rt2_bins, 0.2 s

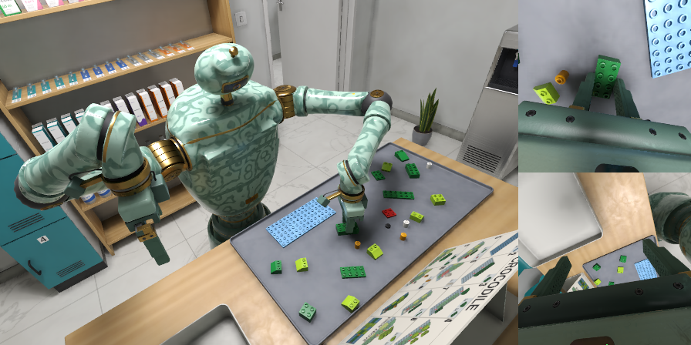R 440 -365 1152, -1 -1 -100, -96 29 0, 110. L 509 118 835, 0 0 -100, -80 59 0, 30. Base. Camera 855 -390 1542, -66 42 -62, 61 78 -13

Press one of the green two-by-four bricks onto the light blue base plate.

0 128 128 128 128 128 128 0 129 128 127 128 128 128 185 128 128 128
